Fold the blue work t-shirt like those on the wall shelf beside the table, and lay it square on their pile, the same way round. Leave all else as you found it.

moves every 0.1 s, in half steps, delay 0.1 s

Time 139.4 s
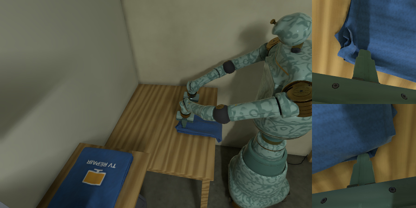C540 R532757538490598516404486526000e605687554 L517756485493599513596510474000e558672423

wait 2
R500500500
R500502500 L500500500
L500502502
R502502500 L502504502
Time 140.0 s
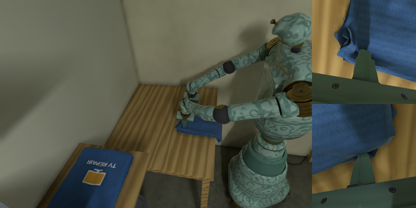C540 R532757538490598516404486526000e605687553 L517756485493599513596510474000e558672423

R502502500
R500502500 L500502498
R500502500
R500502500 L500502500
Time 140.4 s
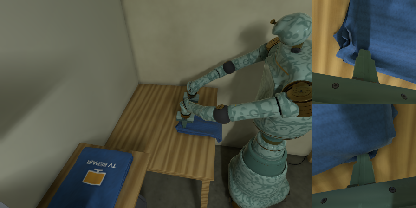C540 R532758538490598516404486526000e605688553 L517757485493599513596510474000e559672424

R502502500
R502502500 L502502502
R500502500 L500502500
R500502500 L500502500
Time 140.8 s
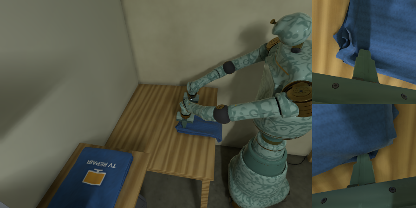C540 R532758539490598516404486526000e605688553 L517757485493599513596510474000e559673424

R500502500 L500502500
L502502500
R500502500 L502502500
R500502500 L500502500
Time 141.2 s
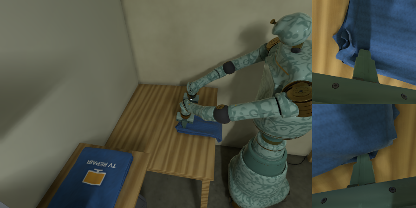C540 R532759539490598516404486526000e605688553 L517758485493599513596510474000e559673425

R500502500 L500502500
R500502500 L500502500
R502502500 L502502500
R502502500 L502502500
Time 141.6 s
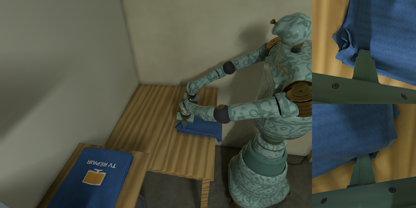C540 R532760539490598516404486526000e605688552 L517759485493599513596510474000e560674425

hold
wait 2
R500500500 L500500500
hold
R500502500 L500502500
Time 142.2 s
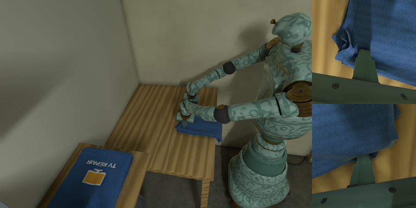C540 R532760539490598516404486526000e605688552 L517759485493599513596510474000e560674425

R500502500 L500502500
L500504500
hold
R500502500 L500502502
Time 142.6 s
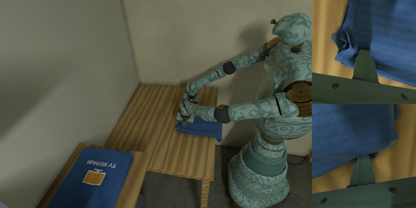C540 R532760539490598516404486526000e605688552 L517760485493599513596510474000e560674426

L500502502
L500504500
hold
R500502500 L500502500
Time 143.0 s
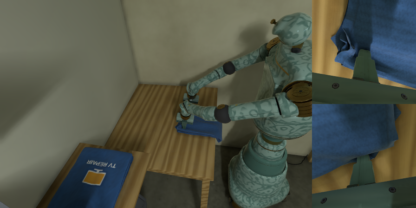C540 R532760539490598516404486526000e605688552 L517760485493599513596510474000e561675427

L500502500
R498502502 L500504502
R494502504 L498504502
R490502504 L496502502
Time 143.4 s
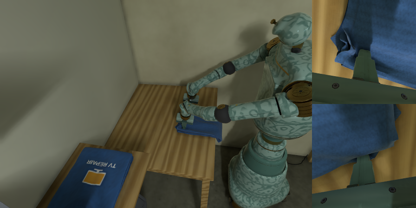C540 R532760539490598516404486526000e604688552 L517761485493599513596510474000e561675427

R488502504 L494502502
R488502504 L494502502
R488502504 L494502502
R486500504 L494502502
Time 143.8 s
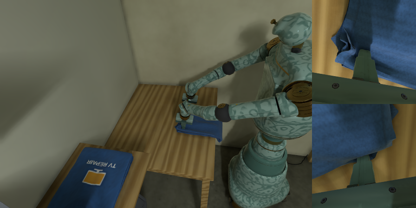C540 R530760539490598516404486526000e603687550 L516761486493599513596510474000e562675429

R486500504 L494502502
R488502506 L492502500
R488500504 L492502500
R488500504 L494500502
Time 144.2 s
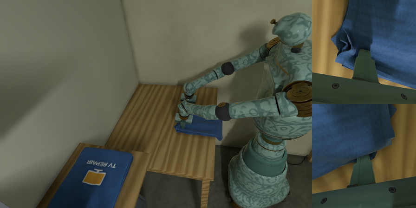C540 R527760540490598516404486526000e601686547 L515761486493599513596510474000e563676432

R488502504 L494500502
R488502504 L492502502
R488500504 L494502502
R488500504 L494502502
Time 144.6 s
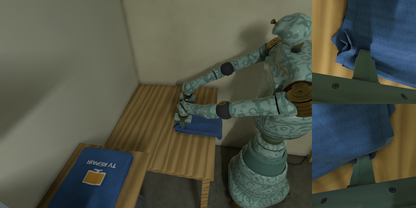C540 R525760541490598516404486526000e599685545 L513761486493599513596510474000e565676435

R488502504 L494502502
R488502502 L494500502
R488500504 L494502502500500502500
R490500504
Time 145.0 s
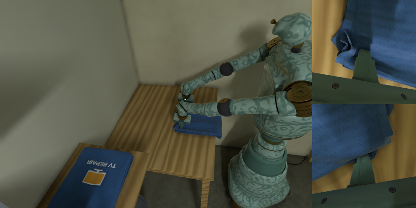C540 R522760541490598516404486526000e596684541 L512761487493599513596510474000e567676440

hold
hold
hold
hold
hold
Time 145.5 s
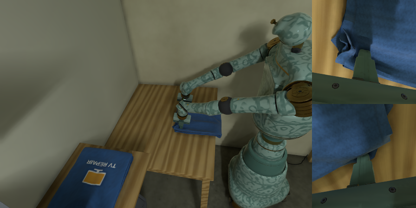C540 R521760542490598516404486526000e595683540 L512761487492599513596511474000e569676442

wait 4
R500486498502500500500 L498486500
R500470498502500502500 L500470500500500502500
R502458496 L504460498500500504500
R506456494502500504510 L510460496500500504510
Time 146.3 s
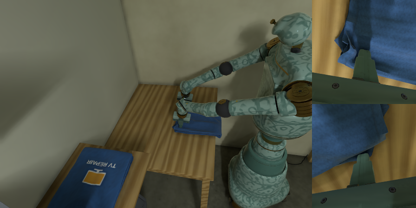C540 R521756542489598517405485526000e596683542 L511758487491599512596512474000e564674436

R508456492502500506507 L510456498500500506507
R510460492502500506505 L510458496500500508513
R512462488500500508500 L514460494500500510500
R516462482500500510509 L518464492502500514522
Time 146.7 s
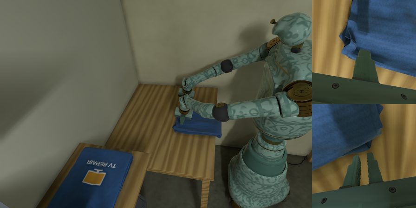C540 R523746539484597518406479525014e601683552 L514748486485598512595518474000e556668421

R522464478500500512500 L522466492502500514500
R526468478500500512507 L526468492502500514508e482468470
R526474476500498510500 L526470494500500514500
R524478478500498508500 L526476494500498512500
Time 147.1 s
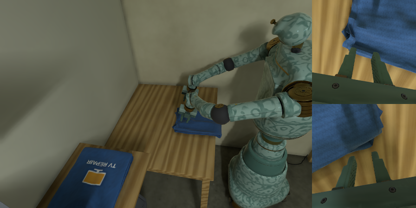C540 R527740536476595518407472525030e605684557 L518742485475596513593527475030e553663415

R516488486 L516486496
R506496494500500502500
R500500500
hold
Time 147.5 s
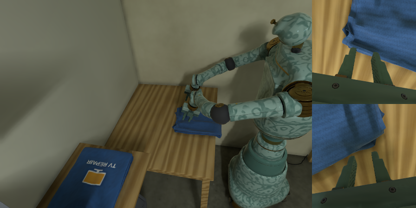C540 R530738533473594518408469525030e608685560 L520739484471595513592531476030e552660412

hold
hold
B496500500
B485500500
L504498498 B469500500
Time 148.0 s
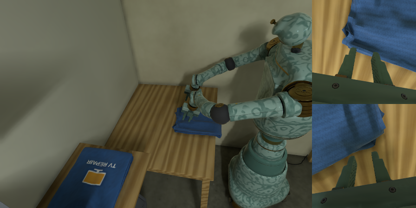C540 R530738533473595518408469525030e608685560 L521739485472595513592531476030e553660412

B455500500
B446500500
B444500501
B448500501
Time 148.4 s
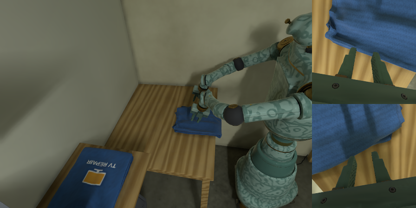C540 R547738529473595518408469525030e624685556 L538739480472595513592531475030e569660407

B458500500
B471500500
B487500500
hold
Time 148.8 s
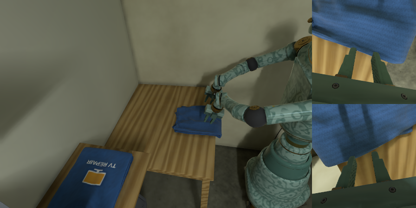C540 R566738523473594518408469524030e643685551 L556739475471595513592531476030e587660402

hold
hold
hold
hold
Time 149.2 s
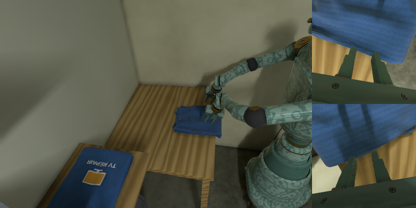C540 R564738524473595518408469524030e642685551 L555740475472595513592531476030e587660402

hold
hold
R512498492502500506505 L510500496500500506504
R524498484502500514510 L522498494502500514510
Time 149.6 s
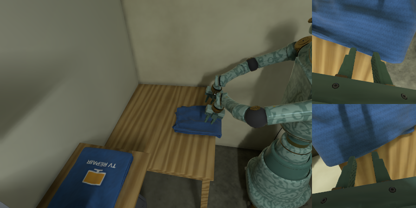C540 R565738524473595518408469524030e642685551 L555739475472595513592531476030e587660402

R530500482504500518500 L528498494504500518500
R528500482504500518515 L528500492504498518505
R528500480504498518500 L526502492504498518500
R530502480504498518506 L528502492504500518506
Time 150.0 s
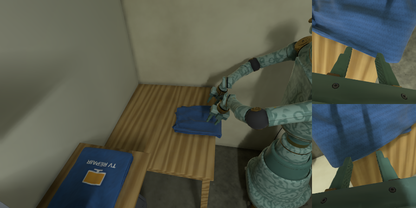C540 R570738520462590520412458524045e648688554 L560739474461591515588541477045e587660400

R530504480504500518500 L530502492504500520500
R530504482504500520506 L530504492502498520506
R530504482506500520500 L528504492504498520500
R532504485506500520506 L528502494504500522506
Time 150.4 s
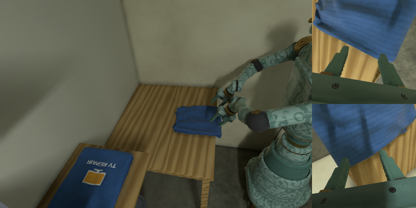C540 R576739516450584523419446522057e654692556 L566740472449584516582554479057e587662398

R532504485504498522500 L530504492504500522500
R530504484504498522507 L530504492504500522507
R528504486504500522500 L528506492504498522500
R528506490506500522503 L526506492504498522503e512530512
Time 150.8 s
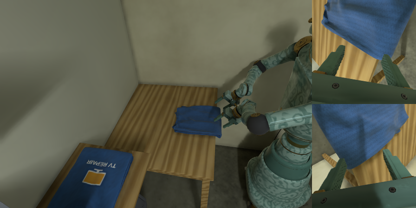C540 R583740513437574525428433519070e661696557 L573741471436575519572567481070e589667398

R528508492506500520500 L528508494504500522500
R528510492506500520504 L528510494504500522503
R526514492506500520500 L524514492506500522500
R526516492506498520503 L524516494506500520504
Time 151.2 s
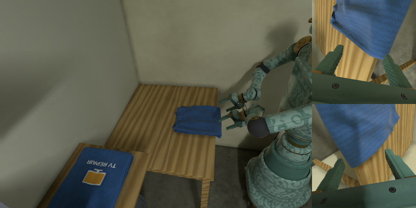C540 R588741511427563527439422517077e668699557 L578742469425563520561578483076e592674400

R524518494506500520500 L522518494506500520500
R522520494506500520503 L522520494506500520500
R520522494506500518500 L522522494506500518500
R520522494504500518500 L520522494504500518505
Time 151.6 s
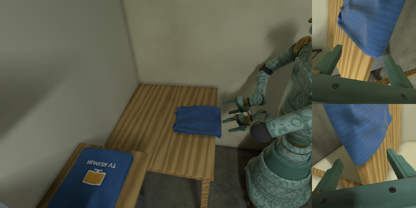C540 R593745510419550530452413513083e673703555 L583746468416550522548587487080e597684401

R518522494504500516500 L518520496504500516500e524530510
R514520494504498514500 L516518496504500514500
R508512496504500510500 L510512496502500510500
R504504500502500504503
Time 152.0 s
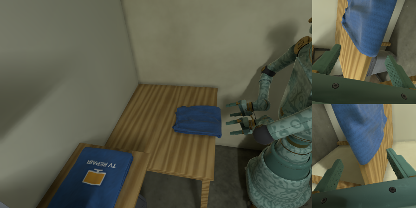C540 R597750509413539530462408510083e676705553 L587751467411539524538592490085e602691402

L500500500
hold
hold
hold
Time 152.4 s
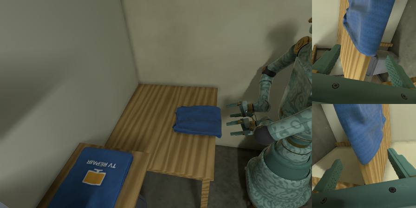C540 R597751509412537531464407509086e677706553 L587752467410537524536593490085e603692402

R494508506e490498502 L494510504
R488518512500500502500e486498500 L486520508502500502500
R482524516 L480522512502502504500
R480524514500500502500 L478522512
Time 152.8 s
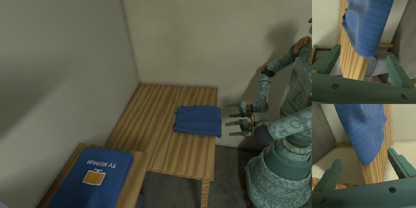C540 R596753510412536531465407509086e675705553 L585754468410536524535593491085e603692404

R478518512500500504500 L478518510500500502500e510508506
R476514512 L474514510500500502500e508508502
R472512510 L472512508
R470510508500500500500 L468508509
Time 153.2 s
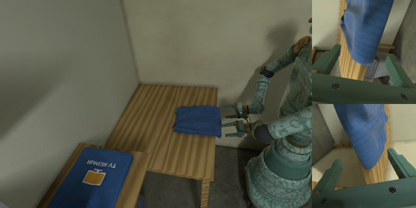C540 R590757513411535531467406509086e673705552 L580758470409535524533594491085e605693406

R468506509 L468504509e500500500
R470504510 L470504508
R470502508 L470502506
R472500506500500500490 L472500508502500500491
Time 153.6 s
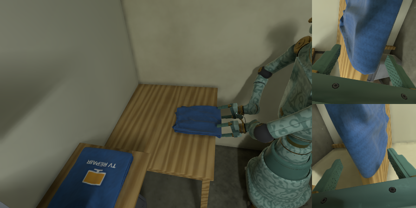C540 R584759515411534531467406509086e669705550 L573760472409535525533594491085e604693407

R482496506 L484496506
R494492502500500500489 L494492502500500500482
R500488500 L500488500
R500488500500500500489 L500488500500500500489
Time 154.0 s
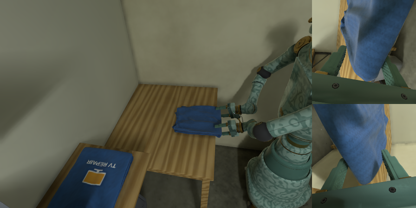C540 R580758516411534531467406509065e667704550 L570759473409535525533594491065e604692408

R498488500 L498488500
R498488500500500500491 L498488500500500500490
R500488500 L500488500
R500490500 L500490500
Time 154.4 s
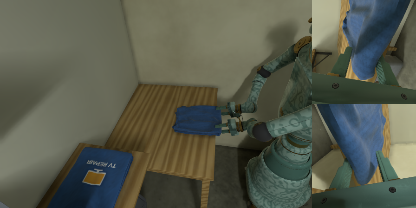C540 R580755516411535531467406509045e667703551 L569756473410535525534594491045e602690407

R496494502 L496494500
R492498502 L492498502
R490500502e488496500 L490500502
R490500502500500500497e486494500 L490500502500500502497
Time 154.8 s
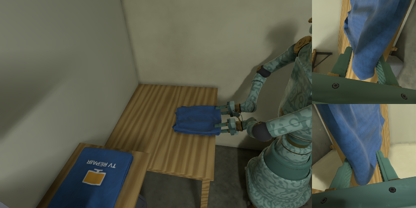C540 R579754516411535531467406509045e666703551 L568756473410535525534594491045e602690406

R490500504 L488500502
R490498502500500500492 L490498504500500500495
R494500502 L494500502
R498502502500500500493 L498502500500500500490
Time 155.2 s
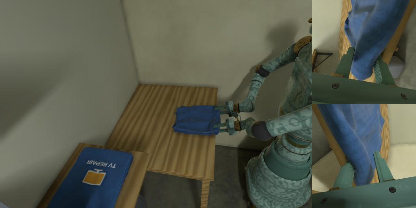C540 R577754517411535531467406509036e664702551 L566756474409534525533594491036e602689407

R500504500 L500504500500500500490
R500504500500500500492 L500502502500500500495
R500504500 L500504500
R500504500500500500494 L500504500500500500493
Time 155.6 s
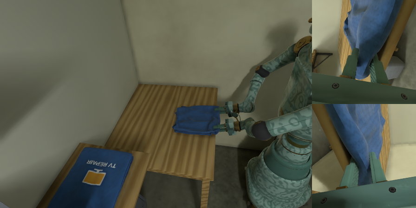C540 R576755517411535531467406509021e664702551 L566756474409534525533594491022e602689408

R500504500 L500504500
hold
R500502500
R500500500500500500492 L500500500500500500492
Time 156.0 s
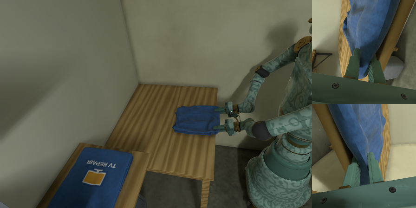C540 R576756517411535531467406509015e664702551 L566757474409534525533594491015e602690408

R500500500500500500492 L500500500500500500492
hold
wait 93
R502486498500500496500 L498486500500500496500e486482500
R504474498500500492500 L496474500498500492500
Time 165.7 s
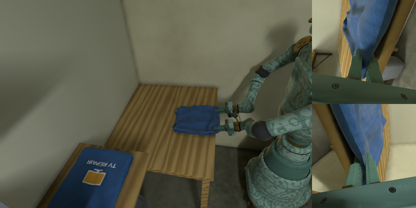C540 R576755517412535531466407510008e664702551 L566756474410535525534594491009e601689408

R502466498498500490500 L496466500496500490500
R500462500498500488500 L498464500496500488500
R500460500496500488500 L498462500496500486500
R498460500496500488500 L500460500498500486500
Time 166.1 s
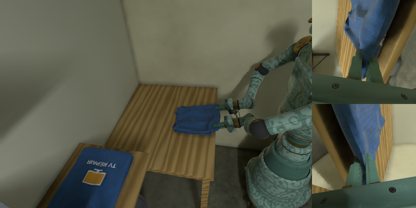C540 R577748517415543530458410511008e664699555 L565749474413544524542590488009e596682405

R498458500496500486500 L500458498496500486500
R498454500496500486500e488476518 L500454500496500486500e478460488
R500452500496500486500 L500454500496500486500e480458490
R498452500496500484500 L498452500496500486500e480458490
